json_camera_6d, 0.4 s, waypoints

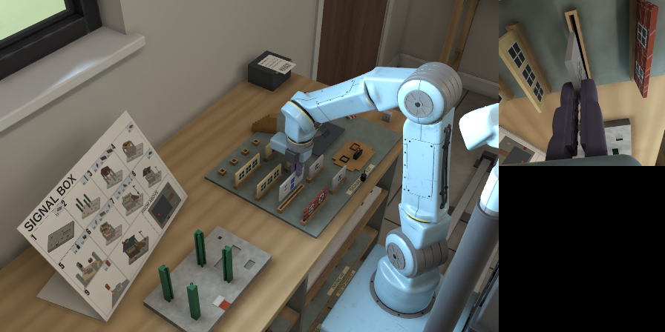R 126 12 1385, 0 73 68, 80 41 -44, 4. Base. Camera 1062, 0 -73 -68
{"arm": {"position": [0.126, 0.012, 1.385], "rotation": [0.597, -0.548, 0.586, 0.802, 0.407, -0.437], "gripper": 0.004}, "base": [0.000, 0.000, 0.000]}

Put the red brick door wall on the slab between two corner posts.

{"arm": {"position": [0.089, 0.009, 1.304], "rotation": [0.596, -0.548, 0.586, 0.803, 0.405, -0.438], "gripper": 0.000}, "base": [0.000, 0.000, 0.000]}
